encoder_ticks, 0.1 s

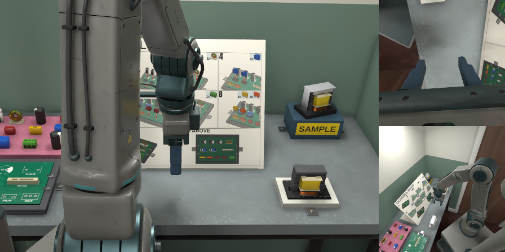R joints -34 7 -16 134 2 39 72, 378 106 116, 1 -1 -100, 82 57 1, 56. Torso joints 444. Camera -239 -298 672, 72 44 -54, 54 -84 3
1658,2128,1862,3573,2073,2488,2863,56,444

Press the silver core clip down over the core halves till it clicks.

1590,2105,1906,3601,2068,2484,2972,56,444
